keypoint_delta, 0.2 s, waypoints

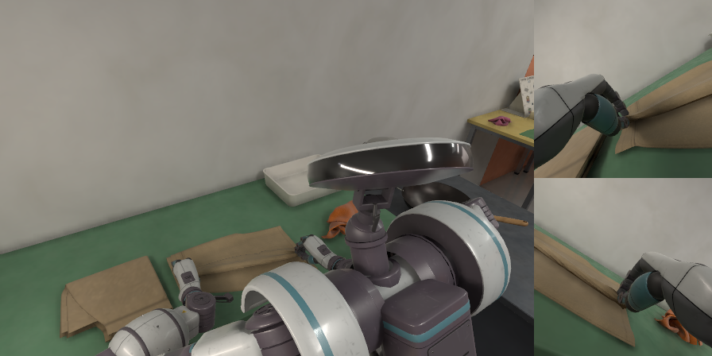R 152 925 961, -35 74 57, -38 -67 64, 0, tips 23 56 151, 29 69 155, 6 63 153. L -265 924 838, -34 75 57, 39 66 -64, 0, tips 22 -50 152, 29 -72 155, 5 -69 154. Base. Camera 962, 1 53 85, 100 -3 0

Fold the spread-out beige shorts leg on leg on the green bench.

R500500499502503497499497503t498488503i501502500m500508502 L500500500501503497498497503t499506501i501500499m501497500
